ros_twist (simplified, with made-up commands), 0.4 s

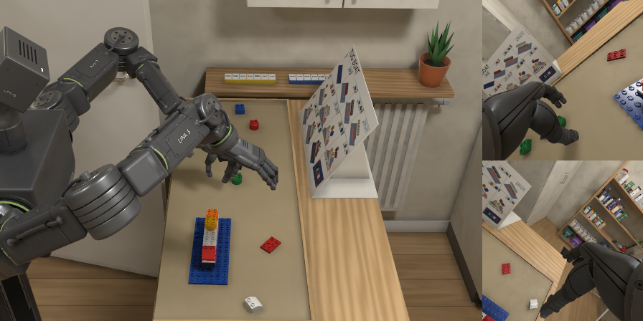R 532 -16 334, 0 0 -100, 100 0 0, 81, tips 13 -10 103, 18 89 104, 3 90 105, -11 90 102, -24 88 86. L 465 275 102, 1 0 -100, -99 -12 -1, 50, tips 12 -7 105, 20 -70 105, 6 -70 105, -8 -34 55, -18 -33 50. Base. Camera 507 -973 1172, 1 77 -64, 100 0 1

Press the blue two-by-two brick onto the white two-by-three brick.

right_twist: {linear: {x: 0.011, y: 0.015, z: -0.004}, angular: {x: -0.01, y: 0.01, z: 0.00}}
right_gripper: {position: 0.081}
right_thumb: {thumb_x: 0.000, thumb_y: 0.000, thumb_z: 0.000}
right_index: {index_x: 0.000, index_y: 0.000, index_z: 0.000}
right_middle: {middle_x: 0.000, middle_y: 0.000, middle_z: 0.000}
right_ring: {ring_x: 0.000, ring_y: 0.000, ring_z: 0.000}
right_little: {little_x: 0.000, little_y: 0.000, little_z: 0.000}
left_twist: {linear: {x: 0.009, y: 0.013, z: -0.008}, angular: {x: 0.00, y: 0.01, z: 0.00}}
left_gripper: {position: 0.050}
left_thumb: {thumb_x: 0.000, thumb_y: 0.000, thumb_z: 0.000}
left_index: {index_x: 0.000, index_y: 0.000, index_z: 0.000}
left_middle: {middle_x: 0.000, middle_y: 0.000, middle_z: 0.000}
left_ring: {ring_x: 0.000, ring_y: 0.000, ring_z: 0.000}
left_little: {little_x: 0.000, little_y: 0.000, little_z: 0.000}
cmd_vel: {linear: {x: 0.069, y: 0.069}, angular: {z: 0.018}}
